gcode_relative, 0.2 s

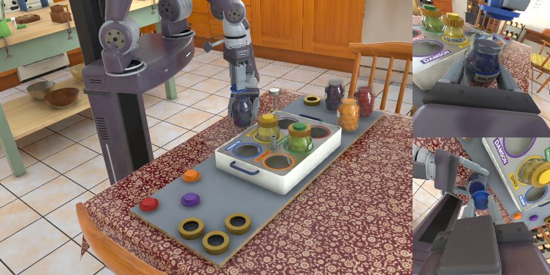R 389 -74 185, 0 -1 -100, 70 -72 1, 31. L 393 -64 76, 18 -97 -18, -98 -18 0, 70. Base. Camera 796 -1200 660, -38 79 -48, 92 38 -10

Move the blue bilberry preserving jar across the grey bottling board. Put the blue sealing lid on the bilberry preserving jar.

T1 G91 G1 X1.2 Y4.4 Z0.2 A0.1 B0.0 C0.4 S19.3
T2 G91 G1 X-0.6 Y-3.9 Z0.7 A-0.1 B-0.1 C-0.4 S57.6
